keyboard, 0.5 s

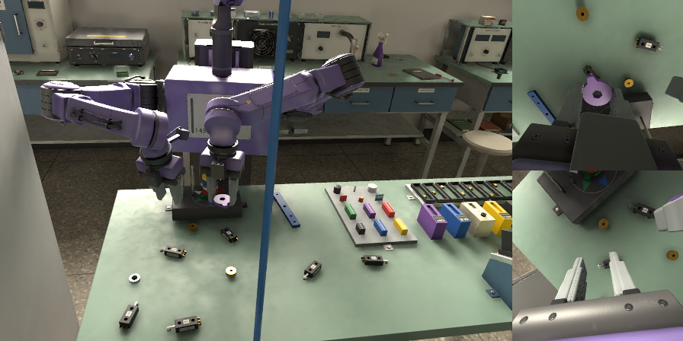R -183 546 791, 10 96 25, 93 0 -36, 36. L -54 547 797, 0 100 -1, -98 0 20, 43. Base. Camera 698, 3 51 86, 100 -5 0

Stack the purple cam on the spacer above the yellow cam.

R> a45 f74 s94 k9 e10 j5 L> a31 r23 w105 q36 x10
